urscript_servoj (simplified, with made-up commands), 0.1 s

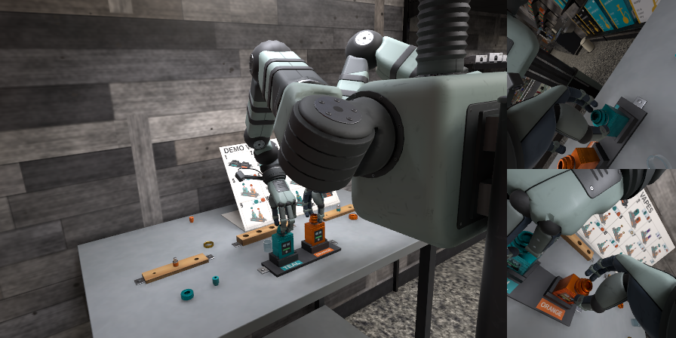R joints 124 -8 49 128 62 23 49, 404 -48 104, 0 1 -100, 99 -16 0, 36, tips 12 15 104, 20 64 105, 6 64 106, -8 34 55. L joints 121 -18 7 84 -28 -71 -147, 405 63 106, -1 0 -100, 99 -15 -1, 36, tips 13 -15 104, 20 -64 105, 5 -64 105, -9 -34 55. Torso joints 806. Base. Camera -240 497 451, 85 -48 -24, -50 -86 -7
right: servoj([2.1628, -0.1443, 0.8580, 2.2361, 1.0860, 0.3983, 0.8574])
right: rq_move(141)
right: set_thumb([0.012, 0.015, 0.104])
right: set_index([0.020, 0.064, 0.105])
right: set_middle([0.006, 0.064, 0.106])
right: set_ring([-0.008, 0.034, 0.055])
left: servoj([2.1172, -0.3175, 0.1201, 1.4629, -0.4881, -1.2388, -2.5680])
left: rq_move(141)
left: set_thumb([0.013, -0.015, 0.104])
left: set_index([0.020, -0.064, 0.105])
left: set_middle([0.005, -0.064, 0.105])
left: set_ring([-0.009, -0.034, 0.055])
set_torso([0.806])
set_base([0.000, 0.000, 0.0000])

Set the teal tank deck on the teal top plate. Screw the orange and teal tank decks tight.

right: servoj([2.1624, -0.0636, 0.8263, 2.2756, 0.9930, 0.5047, 0.6432])
right: set_middle([0.006, 0.065, 0.106])
left: servoj([2.1162, -0.3178, 0.1210, 1.4610, -0.4876, -1.2399, -2.5670])
left: rq_move(140)
set_base([0.000, 0.000, -0.0002])
